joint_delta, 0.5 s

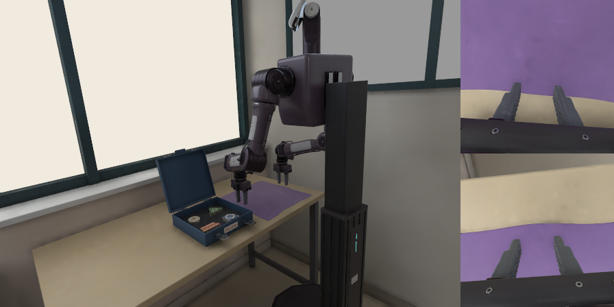R joints 0 -9 -4 78 38 -75 50, 425 -187 37, 0 0 -100, -99 -13 0, 44. L joints -1 17 -18 84 -53 -70 -13, 376 171 37, 0 0 -100, -99 -12 0, 43. Torso joints 938. Base. Camera -678 909 612, 82 -53 -23, -56 -83 -7

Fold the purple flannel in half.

R515495526444430540551490 L519520449452564553475491 B500500500
